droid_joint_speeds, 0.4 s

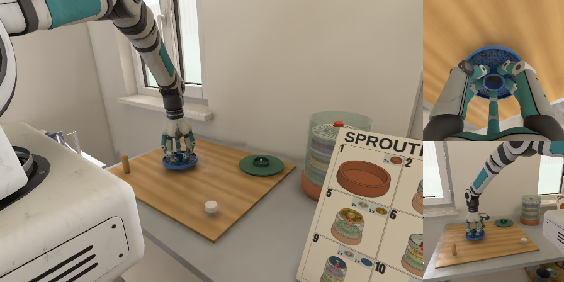R joints -36 69 61 0 50 -54, 613 399 49, 0 0 -100, 0 100 0, 36, tips 0 -25 146, 24 -8 146, 16 21 146, -16 21 147, -24 -8 146. Torso joints 734. Base. Camera 81 -272 434, 67 64 -36, 67 -74 -6

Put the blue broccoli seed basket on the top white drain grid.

[0.21, -0.43, 0.33, 0.00, 0.10, -0.21, 0.87, 0.000, 0.000, 0.000, 0.003, -0.002, 0.002, 0.000, 0.000, 0.000, 0.000, 0.000, 0.000, 0.000, 0.000, 0.000, 0.000, 0.000, 0.000, 0.000]
